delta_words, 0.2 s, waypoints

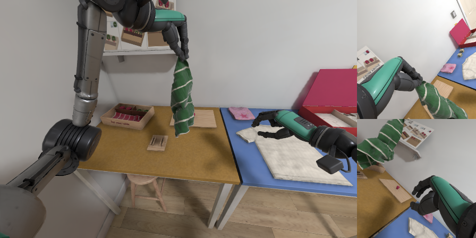R 280 291 329, -31 76 58, -32 -65 69, 18, tips 15 30 124, 24 63 125, 6 63 125, -10 40 66, -22 39 60. L 14 52 401, 32 87 39, -54 50 -67, 0, tips 14 -40 125, 23 -46 124, 5 -49 126, -10 -43 56, -22 -42 51. Base. Head 14 26. Camera 491, -2 58 81, 100 4 0

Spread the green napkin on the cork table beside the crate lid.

R left 7 tipnear 3 tipleft 4 open 16t500492500i500508500m500508500r500500500l501500499 L right 3 up 1 near 4 cw 5t505471487i496511495m500514492r499500500l500500500 B500500500
